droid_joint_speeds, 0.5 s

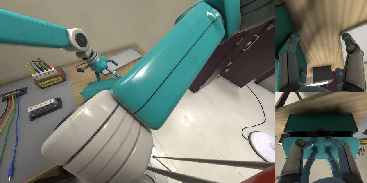R joints 62 8 -102 110 18 -102 79, 315 -3 139, 66 -2 -75, 56 69 47, 31, tips 0 -22 123, 22 0 123, 0 22 123, -22 0 123. L joints 67 7 -94 36 103 -40 -102, 544 12 54, 14 -35 -93, 73 67 -14, 126, tips 0 70 123, 70 0 123, 0 -70 124, -70 0 123. Torso joints 612. Base. Head -17 53. Camera 146 -22 398, 57 -18 -80, -30 -95 0

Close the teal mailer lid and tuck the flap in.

[-0.04, 0.08, 0.07, -0.24, 0.24, 0.42, -0.17, 0.63, 0.000, -0.016, 0.002, 0.013, 0.000, 0.000, 0.000, 0.019, -0.001, -0.020, 0.000, -0.001, 0.00, 0.01, 0.00, 0.01, 0.00, 0.00, 0.01, 0.00, 0.000, 0.000, 0.000, 0.000, 0.000, 0.000, 0.000, 0.000, 0.000, 0.000, 0.000, 0.000, -0.001, 0.000, 0.000, 0.000, 0.00, 0.00]
